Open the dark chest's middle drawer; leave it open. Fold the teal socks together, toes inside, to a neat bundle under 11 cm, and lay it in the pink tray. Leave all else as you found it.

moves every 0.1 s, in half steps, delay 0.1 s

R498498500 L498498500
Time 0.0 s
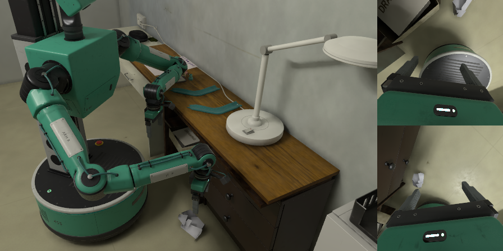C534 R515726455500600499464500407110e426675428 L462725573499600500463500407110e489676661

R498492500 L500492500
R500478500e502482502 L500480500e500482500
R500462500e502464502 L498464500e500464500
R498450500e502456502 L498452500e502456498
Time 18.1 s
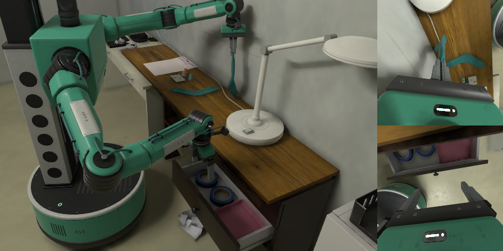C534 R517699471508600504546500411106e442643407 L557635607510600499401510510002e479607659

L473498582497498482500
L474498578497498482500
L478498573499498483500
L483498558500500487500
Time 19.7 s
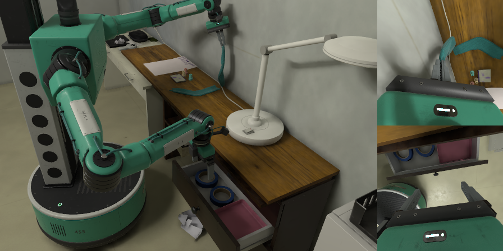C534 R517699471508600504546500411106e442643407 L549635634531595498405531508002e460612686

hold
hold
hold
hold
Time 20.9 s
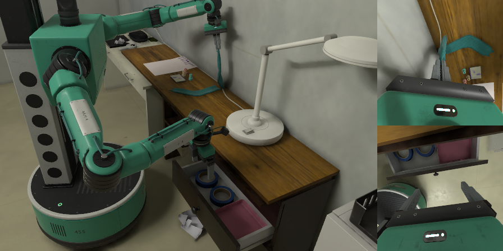C534 R517699471508600504546500411106e442643407 L542641634516599499402516508002e460613686

L436554504503502524500e488522511
L432556503501500517500e474526523
L431556505501500509500e465526529
L432558503500500506500e466524527
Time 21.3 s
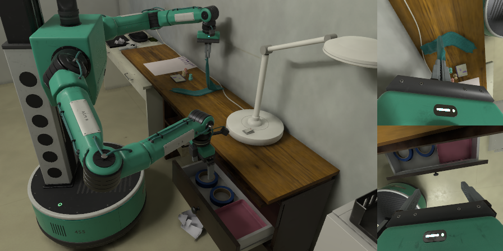C534 R517699471508600504546500411106e442643407 L528653635498600500400498509002e456617690

L434560503499500508500
L434560503499500508500
L436558504501498509500
L460558500501492509500
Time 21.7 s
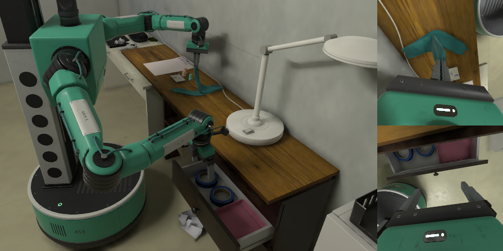C534 R517699471508600504546500411106e442643407 L513667635493600501401493509002e448623696

L490556492499486510500
L521550488498482512500
L540546486498478512500
L547542484500474513500
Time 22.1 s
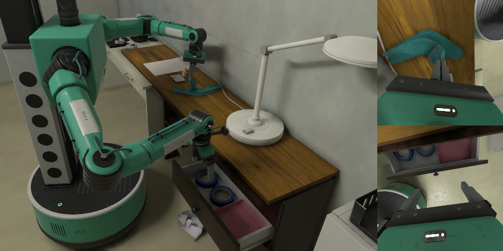C534 R517699471508600504546500411106e442643407 L510679634485599499401485500002e448628695

L547542486501474511500
L541542490500480506500
L529540495499488504500
L520540498
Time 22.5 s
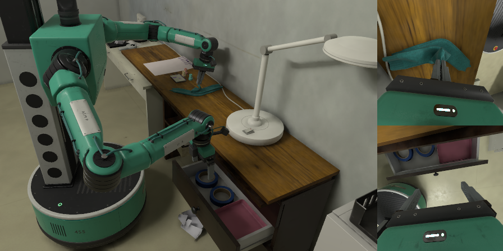C534 R517699471508600504546500411106e442643407 L520689632477597496404477482002e456633687

L513534500500498500519
L510518501
L510502503e509494492
L510494503
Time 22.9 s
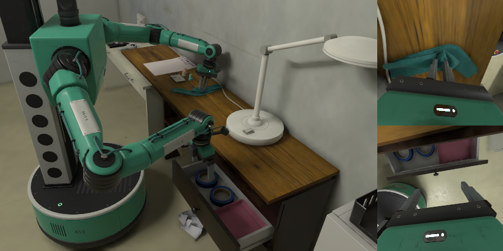C534 R517699471508600504546500411106e442643407 L524696631476597495405476480021e458636684

L510490503501500498500
L516484503501500496500
L522474505502500492500
L513462504
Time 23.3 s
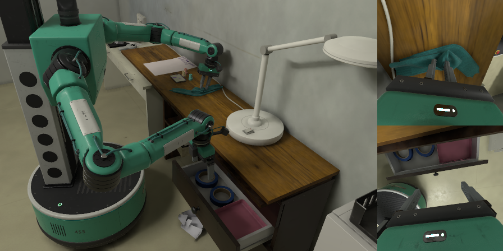C534 R517699471508600504546500411106e442643407 L527695632477597495405477480021e460634683

L496454501500502500507
L470454503498506499500
L444466505499510497500
L423484510501514492500
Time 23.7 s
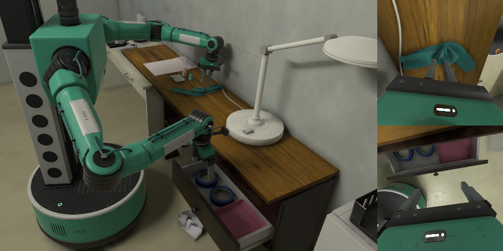C534 R517699471508600504546500411106e442643407 L526686632480598496404479482021e459631685

L410500512500516487500
L407506514501518485500e426492558
L408508512501520485500
L408508512501518485500
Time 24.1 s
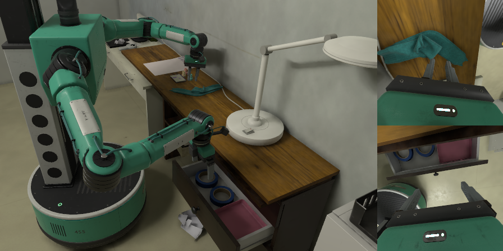C534 R517699471508600504546500411106e442643407 L508685635488599499401488493028e445630697

L412506513501518485500
L427504510499516489500
L448502506500510494500
L472502503501506496500
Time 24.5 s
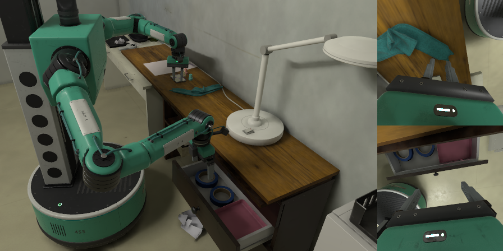C534 R517699471508600504546500411106e442643407 L489686637499600500400499507028e428628706

hold
hold
hold
L496520501
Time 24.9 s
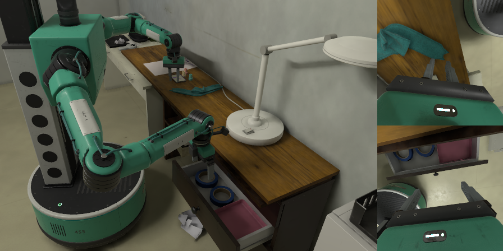C534 R517699471508600504546500411106e443643407 L486686637501600500400501510028e425627708

L492540499
L492548499
L494544500
L496540501
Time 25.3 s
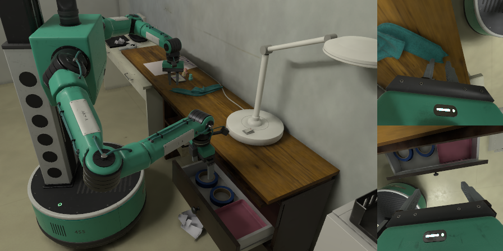C534 R517699471508600504546500411106e443643407 L485693637500600500400500510028e425629708

L498532499
L500520500
hold
L497504501500500500490
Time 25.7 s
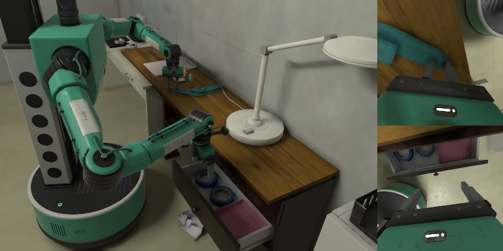C534 R517699471508600504546500411106e443643407 L485700637501600500400501510028e424632707

L497504501499500502490
L497504501499498502491
L497504501500498500491
L497504501500500500495
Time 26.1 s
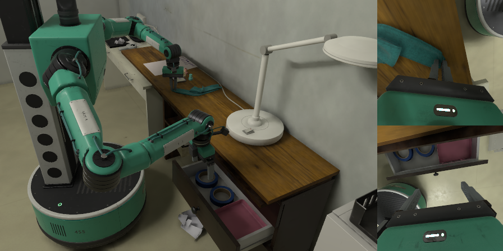C534 R517699471508600504546500411106e443643407 L485700637500600500400500509008e424632707

hold
hold
hold
hold
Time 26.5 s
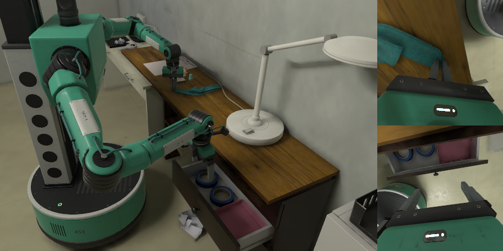C534 R517699471508600504546500411106e443643407 L485700637501600500400501509009e424632707

hold
hold
hold
hold
L485498501499500502490
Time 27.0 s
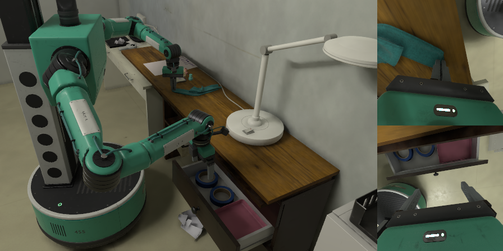C534 R517699471508600504546500411106e443643407 L485700637501600500400501509003e424632707

L472492503
L463490505
L461490504
L461494502
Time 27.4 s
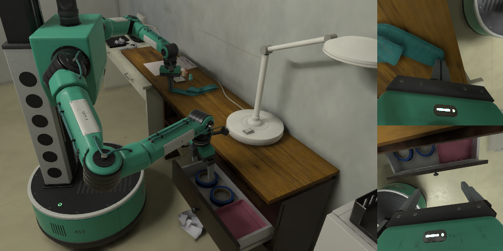C534 R517699471508600504546500411106e443643407 L480699638500600500400500509002e421630709

L465496503
L480496502
hold
hold
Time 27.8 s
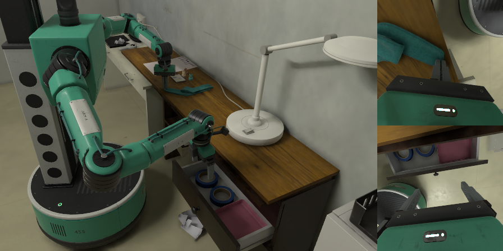C534 R517699471508600504546500411106e443643407 L473698638500600499400500509002e416629710

hold
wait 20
L500496500
L507482498e511488499
L518464497e518488495
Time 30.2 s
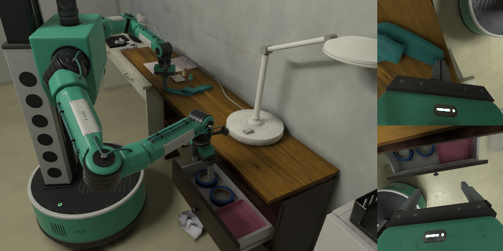C534 R517699471508600504546500411106e443643407 L474698639500600500400500509002e416629710

L530456497501496503500
L537456495501494509500
L545458492500490513500
L551460492499486515500
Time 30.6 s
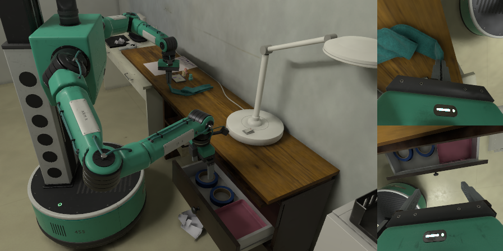C534 R517699471508600504546499411106e442643407 L480690638497600500400497507002e422627709

L556468491500484519500
L558478491499484521500
L558494490499482521500
L556510491499482523500
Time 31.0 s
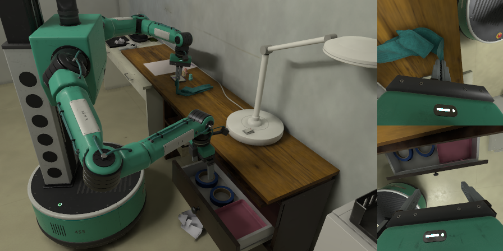C534 R517699471508600504546500411106e443643407 L492683636483599498402483496002e436628703

L552522490499484523500
L547528490498486520500
L538532493498490514500e540512467
L528534499499494508500
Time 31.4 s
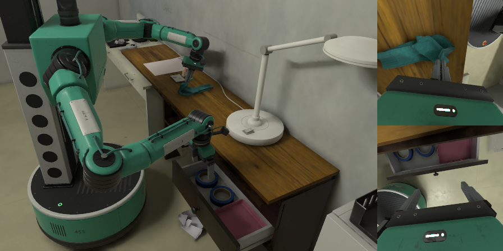C534 R517699471508600504546500411106e442643407 L504687634467594494407466484002e449633694

L516532501499496502500
L510530501500498500519
L510518503
L510502501
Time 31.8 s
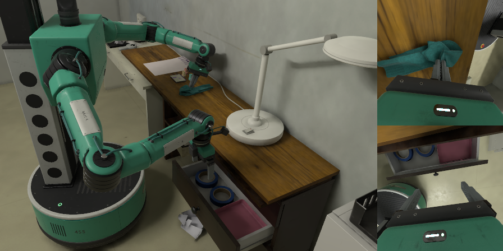C534 R517699471508600504546500411106e442643407 L509695634463593492409462481008e452635690

L510494501
L510490503501500498500
L515486505499500496500
L522480505501500492523
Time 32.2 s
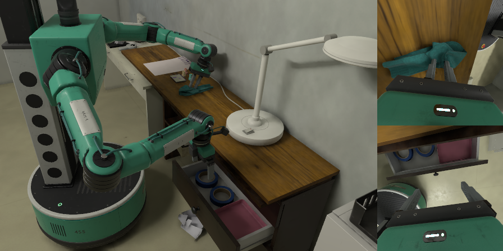C534 R517699471508600504546500411106e442643407 L511695634463593493409463481021e454635689

L525476506504494489500
L523476506504488487500
L521480507506482483500
L521482507508476482500
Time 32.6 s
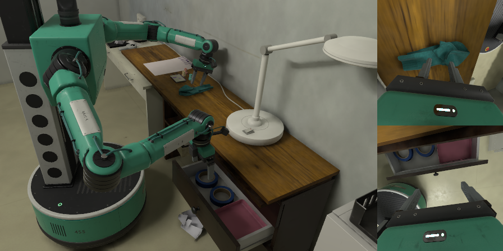C534 R517699471508600504546500411106e442643407 L517690636471595493408470476044e454633689

L521482507506472481500
L521482507506472481500
L520482509508474482500
L519484506506476483500
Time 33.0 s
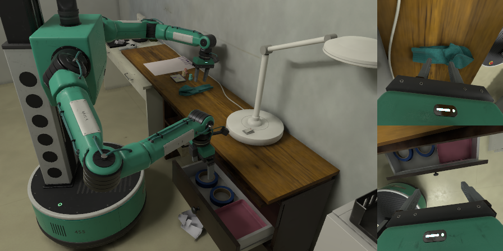C534 R517699471508600504546500411106e442643407 L522687637486599494411485457044e452631692

L511490506503486490500
L503496503
hold
hold
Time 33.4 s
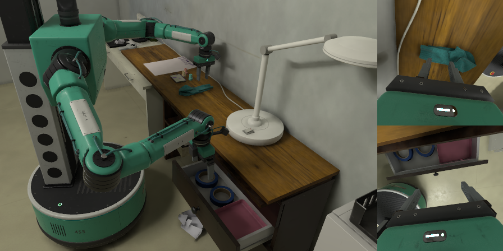C534 R517699471508600504546500411106e442643407 L525685638494600496416493447044e451630692

L512510508500502500486
L527522519499506502500
L536530524497508503500e521504482
L536532524497510503500
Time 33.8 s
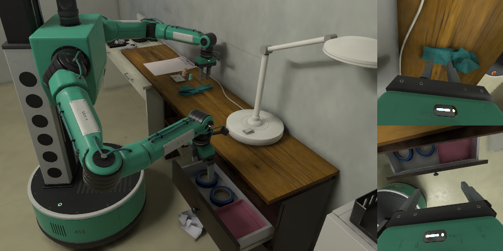C534 R517699471508600504546500411106e442643407 L528687640493600496415492449030e452631691

L531532521499508502500
L521534513500506500500
L510534508
L501532503
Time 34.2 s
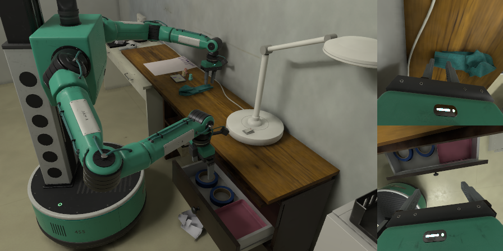C534 R517699471508600504546500411106e442643407 L535695645491599495412490454030e456633687

L490518497
L482504492
L480498489500500500500
L480498489
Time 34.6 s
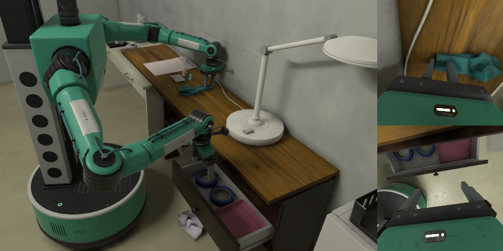C534 R517699471508600504546500411106e442643407 L533699644491599495412490454030e455635688

L480498491
L480498491
hold
hold
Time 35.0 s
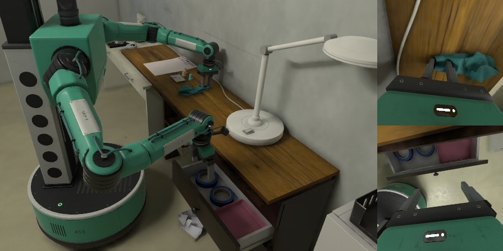C534 R517699471508600504546500411106e442643407 L529699642491599495412490454030e453635689

L498498499
hold
hold
L499492502495500509500
L497488501492500516517
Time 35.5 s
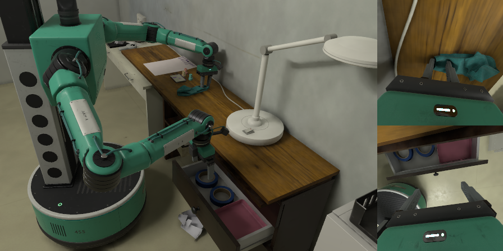C534 R517699471508600504546500411106e442643407 L529699642491599495412490454030e453635689

L492488498495500509500
L489494496500500500500
L492502499502500492500
L496510499506500489500
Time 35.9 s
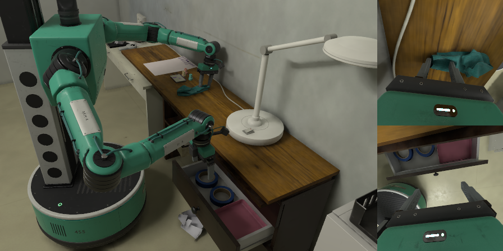C534 R517699471508600504546500411106e442643407 L528698641485598492413483455047e454635689

L498512499506500489500
L498510499506500489500
hold
hold
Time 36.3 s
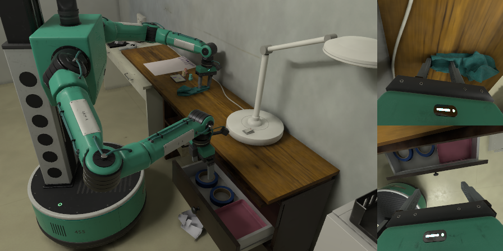C534 R517699471508600504546500411106e442643407 L527700641493600496411492454047e452636690

L500502500
L500502500500500500490
L497502501500500500490
L497502501500500500490
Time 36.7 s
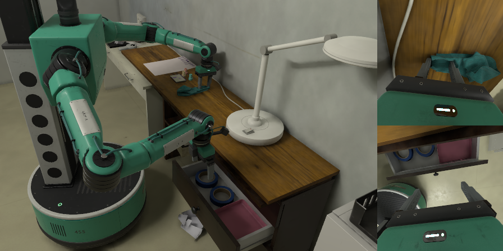C534 R517699471508600504546500411106e442643407 L527700641493600497412493454039e451636690

L497500501500500500490
L498500499500500500490
L498500499500500500490
L498502499500500500490
